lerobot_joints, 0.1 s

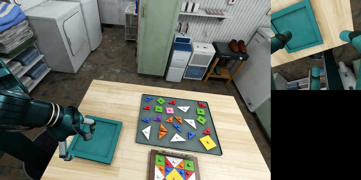R joints 106 56 69 40 -106 126, -6 -555 262, 0 0 -100, -83 56 0, 99, tips 0 -58 153, 50 29 152, -50 29 152. Torso joints 722. Base. Camera -100 -816 732, 63 28 -73, 44 -90 4
{"j1.pos": 105.8, "j2.pos": 55.6, "j3.pos": 69.2, "j4.pos": 39.7, "j5.pos": -106.0, "j6.pos": 125.9, "grip.pos": 67, "thumb_x.pos": 0.0, "thumb_y.pos": -58.1, "thumb_z.pos": 152.5, "index_x.pos": 50.1, "index_y.pos": 28.9, "index_z.pos": 152.4, "middle_x.pos": -49.9, "middle_y.pos": 28.8, "middle_z.pos": 152.5, "t1.pos": 722.2, "forward.pos": 0.0, "left.pos": 0.0, "turn_left.pos": 0.0}

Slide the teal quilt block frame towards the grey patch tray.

{"j1.pos": 105.8, "j2.pos": 55.9, "j3.pos": 69.6, "j4.pos": 39.8, "j5.pos": -106.5, "j6.pos": 126.3, "grip.pos": 67, "thumb_x.pos": 0.0, "thumb_y.pos": -58.1, "thumb_z.pos": 152.5, "index_x.pos": 50.2, "index_y.pos": 29.2, "index_z.pos": 152.4, "middle_x.pos": -50.0, "middle_y.pos": 29.3, "middle_z.pos": 152.5, "t1.pos": 695.7, "forward.pos": 0.0, "left.pos": 0.0, "turn_left.pos": 0.0}
